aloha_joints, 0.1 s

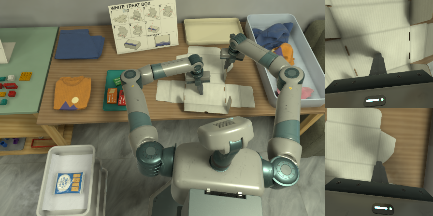R joints 97 16 -107 60 96 -72 43, 811 -121 816, 20 2 -98, 2 -100 -1, 0. L joints 82 25 -85 93 88 -77 68, 630 21 775, 1 -26 -97, -1 -97 26, 0. Torso joints 560. Base. Camera -260 169 1981, 53 5 -85, 11 -99 1
[1.429, 0.431, -1.489, 1.631, 1.529, -1.350, 1.179, 0.00, 1.695, 0.278, -1.862, 1.055, 1.674, -1.248, 0.754, 0.00, 0.560, 0.000, 0.000, 0.000]

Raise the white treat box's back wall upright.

[1.419, 0.430, -1.495, 1.627, 1.526, -1.345, 1.176, 0.00, 1.701, 0.285, -1.867, 1.066, 1.663, -1.247, 0.756, 0.00, 0.560, 0.000, 0.000, 0.000]
